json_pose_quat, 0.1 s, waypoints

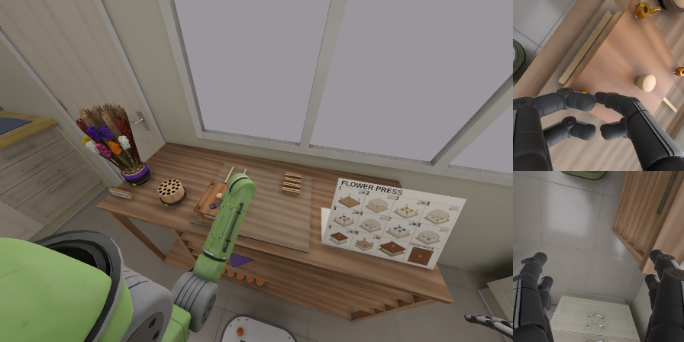R 236 -552 153, 0 0 -100, 98 22 0, 126, tips 18 -74 147, 18 74 147, -18 74 147, -18 -74 147. L 488 250 104, 20 37 -91, 75 54 38, 0, tips 1 2 148, 18 -11 108, -18 -11 108, -18 11 109. Base. Camera 111 20 752, 69 18 -70, 25 -97 0
{"right": {"position": [0.236, -0.552, 0.153], "rotation": [0.000, 0.624, 0.781, 0.000], "gripper": 0.126, "thumb": [0.018, -0.074, 0.147], "index": [0.018, 0.074, 0.147], "middle": [-0.018, 0.074, 0.147], "ring": [-0.018, -0.074, 0.147]}, "left": {"position": [0.488, 0.250, 0.104], "rotation": [0.006, 0.428, 0.878, 0.216], "gripper": 0.000, "thumb": [0.001, 0.002, 0.148], "index": [0.018, -0.011, 0.108], "middle": [-0.018, -0.011, 0.108], "ring": [-0.018, 0.011, 0.109]}, "base": [0.000, 0.000, 0.000]}

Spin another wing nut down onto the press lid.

{"right": {"position": [0.236, -0.553, 0.153], "rotation": [-0.002, 0.619, 0.785, 0.000]}, "left": {"position": [0.488, 0.232, 0.104], "rotation": [0.008, 0.432, 0.877, 0.210], "thumb": [0.000, 0.003, 0.148], "index": [0.018, -0.012, 0.109], "middle": [-0.018, -0.011, 0.109]}}
